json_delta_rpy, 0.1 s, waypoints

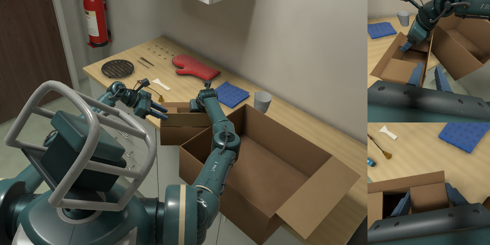R 751 -283 97, 57 7 -82, 12 -99 0, 78. L 629 -132 179, 6 -84 -54, -100 -6 -2, 31. Camera -385 -214 1038, 75 0 -66, 2 -100 2

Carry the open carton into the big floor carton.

{"right": {"position": {"x": -0.2, "y": -0.3, "z": -0.3}, "rotation": {"roll": -0.3, "pitch": -0.2, "yaw": -0.5}, "grip": 0.62}, "left": {"position": {"x": 2.0, "y": -5.0, "z": -4.0}, "rotation": {"roll": 0.1, "pitch": -0.2, "yaw": 0.7}, "grip": 0.00}}
